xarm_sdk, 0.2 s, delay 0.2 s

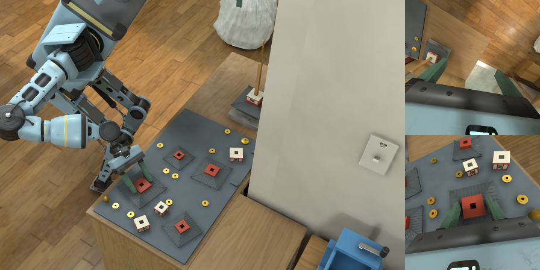R 409 -535 795, 64 -36 -68, -49 -87 1, 58. L 566 162 1130, 0 0 -100, 0 100 0, 110. Base. Camera 854 -1401 2143, -17 64 -75, 96 29 2
right.set_servo_cartesian([409.0, -534.9, 795.4, 179.1, -47.3, -28.5])
right.set_gripper_position(452)
left.set_servo_cartesian([566.3, 162.2, 1130.2, -180.0, 0.0, 179.9])
left.set_gripper_position(850)
base.move(0.0, 0.0, 0.0)

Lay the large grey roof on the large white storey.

right.set_servo_cartesian([408.8, -534.5, 794.3, 179.1, -47.2, -28.6])
right.set_gripper_position(297)
left.set_servo_cartesian([566.5, 162.1, 1130.1, -180.0, 0.0, 179.9])
